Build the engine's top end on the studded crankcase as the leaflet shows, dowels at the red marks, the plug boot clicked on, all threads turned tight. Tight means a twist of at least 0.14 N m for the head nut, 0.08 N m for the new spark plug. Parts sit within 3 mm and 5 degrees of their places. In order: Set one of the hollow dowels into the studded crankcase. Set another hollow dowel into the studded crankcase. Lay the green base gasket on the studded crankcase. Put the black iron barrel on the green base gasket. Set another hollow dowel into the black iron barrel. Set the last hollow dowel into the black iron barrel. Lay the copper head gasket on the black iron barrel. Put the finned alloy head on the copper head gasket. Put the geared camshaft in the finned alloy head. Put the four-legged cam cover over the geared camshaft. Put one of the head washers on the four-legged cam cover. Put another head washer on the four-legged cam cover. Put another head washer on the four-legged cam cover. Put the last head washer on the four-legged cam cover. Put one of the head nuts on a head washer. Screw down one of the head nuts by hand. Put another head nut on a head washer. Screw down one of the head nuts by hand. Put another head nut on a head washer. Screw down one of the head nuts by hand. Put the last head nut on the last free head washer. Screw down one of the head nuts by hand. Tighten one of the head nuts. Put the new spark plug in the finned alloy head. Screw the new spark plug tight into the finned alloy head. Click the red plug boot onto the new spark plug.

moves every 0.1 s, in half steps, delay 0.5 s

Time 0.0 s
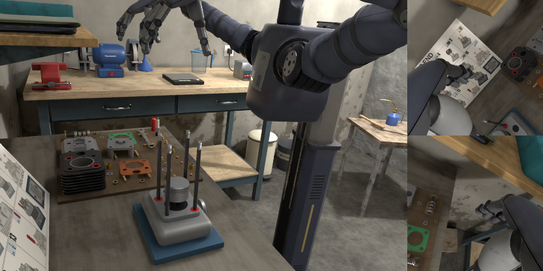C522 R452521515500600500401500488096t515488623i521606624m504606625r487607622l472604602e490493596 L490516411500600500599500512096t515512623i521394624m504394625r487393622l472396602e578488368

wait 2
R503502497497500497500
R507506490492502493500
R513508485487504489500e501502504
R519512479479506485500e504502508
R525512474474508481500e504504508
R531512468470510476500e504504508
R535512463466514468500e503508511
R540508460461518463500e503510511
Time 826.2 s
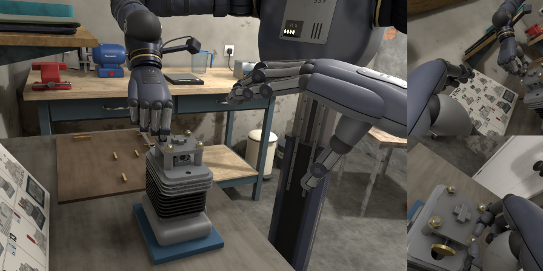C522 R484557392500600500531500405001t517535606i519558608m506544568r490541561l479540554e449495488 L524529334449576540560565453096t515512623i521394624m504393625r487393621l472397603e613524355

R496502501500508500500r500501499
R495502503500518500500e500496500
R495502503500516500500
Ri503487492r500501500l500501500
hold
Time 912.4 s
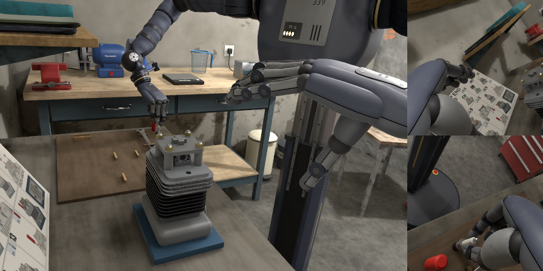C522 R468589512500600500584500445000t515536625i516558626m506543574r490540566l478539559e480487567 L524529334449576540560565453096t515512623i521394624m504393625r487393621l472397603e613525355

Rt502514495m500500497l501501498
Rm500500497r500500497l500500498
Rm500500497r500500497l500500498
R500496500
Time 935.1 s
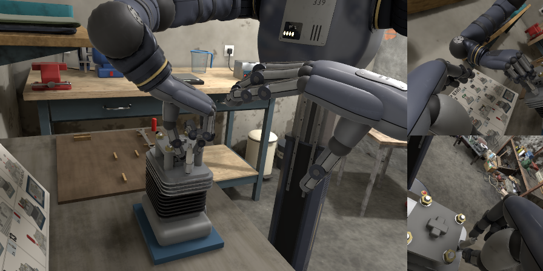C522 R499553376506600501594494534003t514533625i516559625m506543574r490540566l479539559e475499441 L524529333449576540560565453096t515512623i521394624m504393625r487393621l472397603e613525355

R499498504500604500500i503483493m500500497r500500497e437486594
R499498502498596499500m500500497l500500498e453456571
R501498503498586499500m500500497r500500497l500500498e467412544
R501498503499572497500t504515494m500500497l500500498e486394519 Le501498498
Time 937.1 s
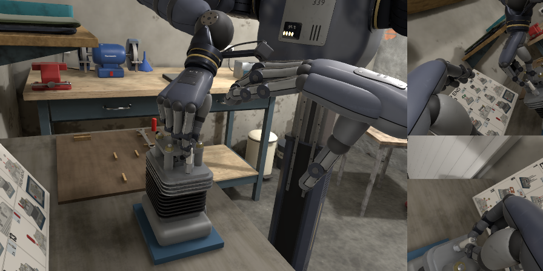C522 R499553377498600495450495414000t514538624i517557625m507545563r490543556l478542551e460480457 L523529334449576540560565453096t515512623i521394624m504393625r487393621l472397603e613525355

R499498502502524501500t501498500i500503500
Rt501498500i500504500
Rt501498499
hold
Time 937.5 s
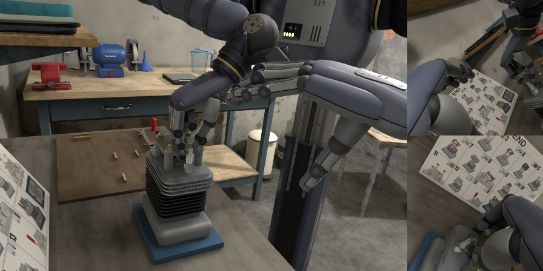C522 R499553377495600497404494472000t513537624i517556625m507545563r490543556l478542551e472486442 L524529334449576540560565453096t515512623i521394624m504393625r487393621l472397603e613526355

R500500500t501498500m500500502r500499502l500499501
Ri499501501m500500504r500496504l500500503
Rt501498501m500499504r500499505l500499503
Ri499501500m500499507r500499503l501498506
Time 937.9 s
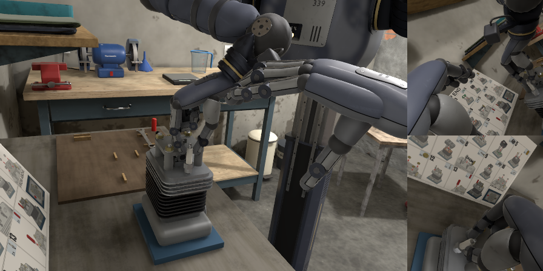C522 R499553377494600499400494493003t513534624i517559625m507545563r490543556l478542551e476488438 L524529334449576540560565453096t515512623i521394624m504393625r487393621l472397603e613526355

Rr500501504
Rt501500500m499501504r500500504l500500503
R500500500500496500500t501501500m499500502l500500502
R500500500500482500500m500500502r500500502
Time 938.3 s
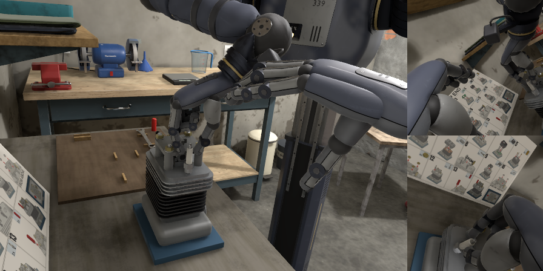C522 R499553377494600499400494493006t514532624i516561625m507545565r490542558l478541552e476488438 L524529333449576540560565453096t515512623i521394624m504393625r487393621l472397603e613526355

R499498502500464500500m500500502e477480520
R499498502500438500500m500500502r500499501
R499500502500414500500r500499501e448470553
R499500504500400500500l501500501
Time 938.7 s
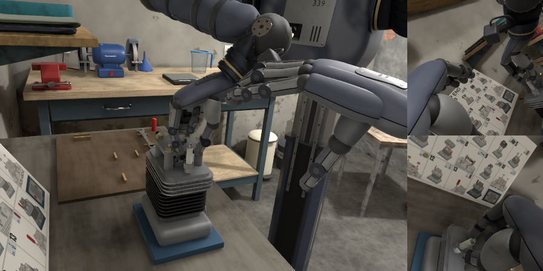C522 R499553377494600499400494493007t514531624i516562625m507544572r490541563l478540558e476488438 L524529334449576540560565453096t515512623i521394624m504393625r487393621l472397603e613526355

R497498501498394499500e437476581
R497500501499390497500
R499500502501392498500e455480576
R499500502500410500500
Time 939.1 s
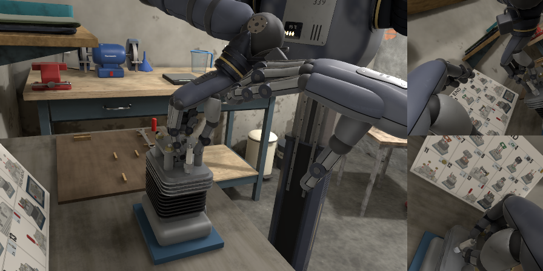C522 R499553376494600498406494466006t515532624i516562625m506544574r490541565l478539559e472485442 L524529333449576540560565453096t515512623i521394624m504393625r487393621l472397603e613525355

R497500501498426499500e489468530
R497502501499434497500t497497501e503450509
R496500499501444498500t497496501
R494500498501454498500t497494501e508478494
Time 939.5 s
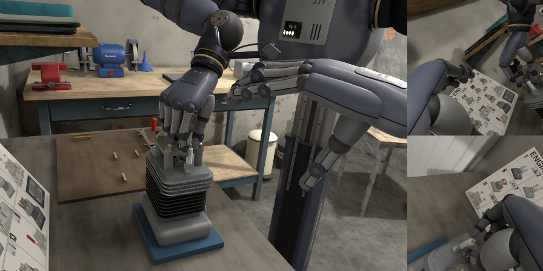C522 R499553376497600495448494415006t516532624i516562625m506544574r490540566l479539560e459480458 L523529334449576540560565453096t515512623i521394624m504393625r487393621l472397603e613525355

R495500496498460499500t497493501e488528511
R496502499498462499500
R495502503501462498500e483578516
R495502503503456499500t498494501e486592512
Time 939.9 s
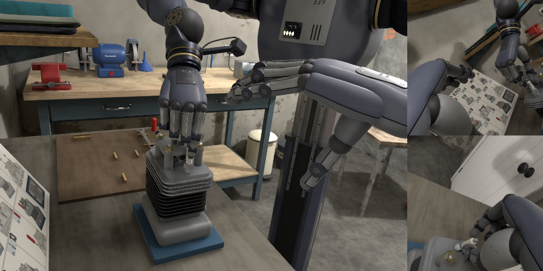C522 R500553377500600495517495402003t517535624i516562625m506544574r490540566l479539560e457472465 L524529334449576540560565453096t515512623i521394624m504393625r487393621l472397603e613525355

R497502501502440501500e501606498
R496504499500426500500t498494502e517602478 Le500496500
R500506500501414498500
R501506498503402499500
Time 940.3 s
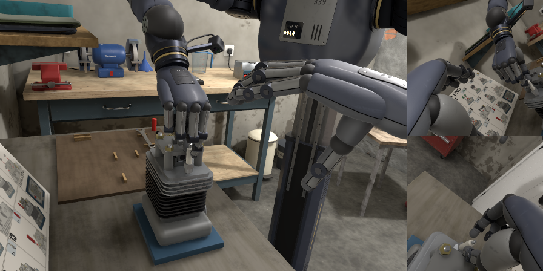C522 R499553376502600494547494412005t515533624i516562625m506544574r490540566l479539560e456475466 L524529333449576540560565453096t515512623i521394624m504393625r487393621l472397603e613525355

R502506494501396498500
R503506497501398498500t498498500
R504504499503412499500t500508499i500496500
R504496501502438501500
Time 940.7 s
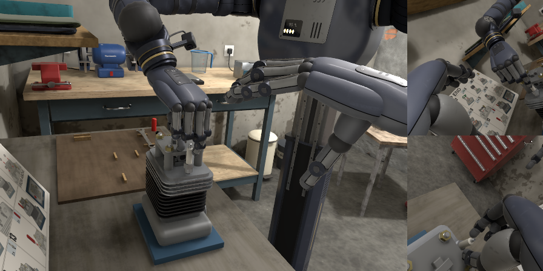C522 R499552376503600496575495434009t514529625i516562625m506544574r490540566l479539560e456495466 L523529334449576540560565453096t515512623i521394624m504393625r487393621l472397603e613524355

R503496503502470501500t502508499i501496500
R499498502502506501500t501503499i500499500e497492501
R497500501499540502500t502508497i501494498m500500498r500500499l500500499
R497500501499570502500t502515495i502488495m500500497r500500497l500500497
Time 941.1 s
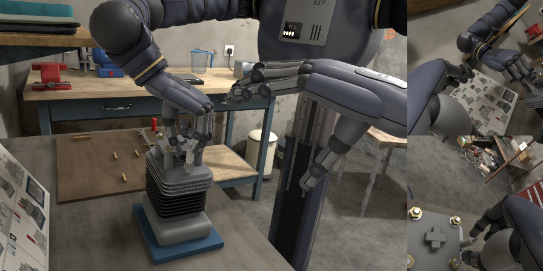C522 R499553376506600500599494510010t513528626i516562625m506544574r490540566l479539560e468500448 L523529333449576540560565453096t515512623i521394624m504393625r487393621l472397603e613525355

R497498503500590500500t503518493i503483493m500500497e426508590
R497498503500604500500m500500497r500500497l501500497
R499498504500604500500t503516494m500500497r500500497l501501498e437484594
R499496502498596499500m500500497l501501498e451458575
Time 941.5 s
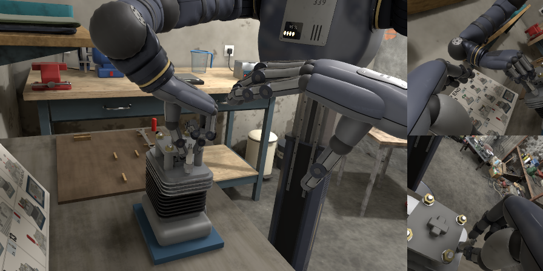C522 R499553376506600502594493533001t514535625i516558625m506544575r490540566l479539560e475499440 L524529333449576540560565453096t515512623i521394624m504393625r487393621l472397603e613525355

R500498500498586499500m500500497r500500497l500500498e469420545
R499498502499572497500m500500497l500500498e485396521 Le500502500
R499498502498558499500t504516494m500500497r500501497l500500498
R499498502498550499500
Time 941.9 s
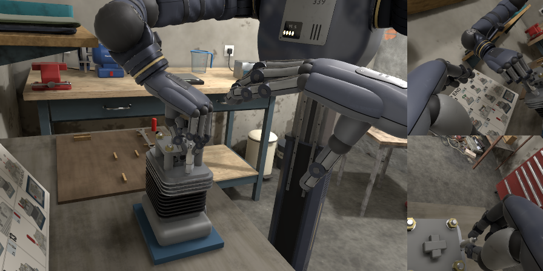C522 R499553376505600499598495482000t514538623i517557625m506544572r490540563l479540557e461500457 L523529333449576540560565453096t515512623i521394624m504393625r487393621l472397603e613525355

R499498502500546500500m500500497l500501498e508450496
R501498503500546500500
R501498503500552500500m500501498r499501499
R501498503500558500500
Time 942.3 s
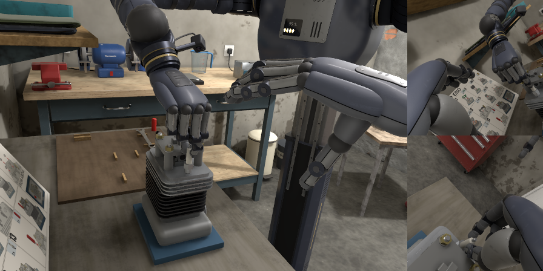C522 R499553376503600496560495420000t513538623i517557625m506544567r490540559l479540554e454485467 L523529334449576540560565453096t515512623i521394624m504393625r487393621l472397603e613524355

R499498502500562500500
R500498500500570500500t505515494r500501499l500501499e510524474
R502498501500590500500
R502498501500604500500e541520429
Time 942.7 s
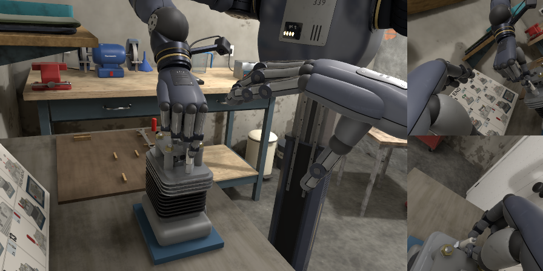C522 R499553376502600495533494406000t514538623i517557625m506544564r490541558l479541552e456474467 L524529333449576540560565453096t515512623i521394624m504393625r487393621l472397603e613525355

R503498499500610500500
R503498499501610503500e567520414
R502498501501602503500
R501496498502588501500t503511497i501491497
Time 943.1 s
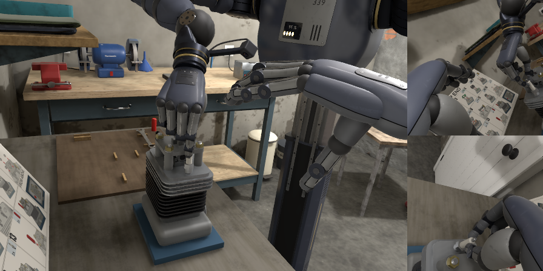C522 R499553377499600495482495402000t514538624i517557625m506545563r490542557l478542551e456479464 L523529333449576540560565453096t515512623i521394624m504393625r487393621l472397603e613525355

R500498500502566501500t500502500i500499500
R499498502502542501500t501499500i500501500
Rt501498500i500503500
Rt501498499
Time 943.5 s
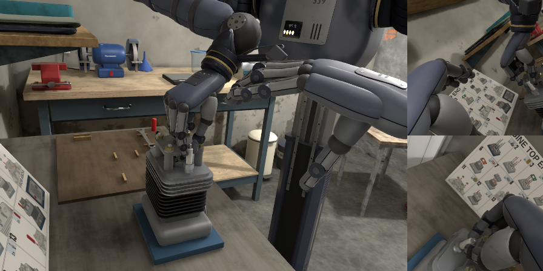C522 R499553377496600496417494444000t514537624i517556625m506545563r490542556l478542551e467484448 L523529334449576540560565453096t515512623i521394624m504393625r487393621l472397603e613525355

R500500500i500502500
R500500500500502500500
hold
hold
